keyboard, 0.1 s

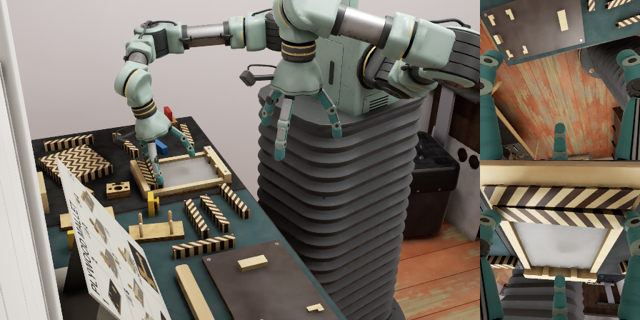R -188 758 1398, 30 95 5, 13 -9 99, 140, tips 0 -83 145, 72 44 145, -58 33 151. L 104 490 1014, 0 100 0, -61 0 80, 142, tips 0 82 147, 71 -41 147, -71 -41 147. Base. Camera 812, 0 47 88, 100 0 0

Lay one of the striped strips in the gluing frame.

R> d2 r5 w1 l1 x18 thumb 1 -1 0 index -3 1 1
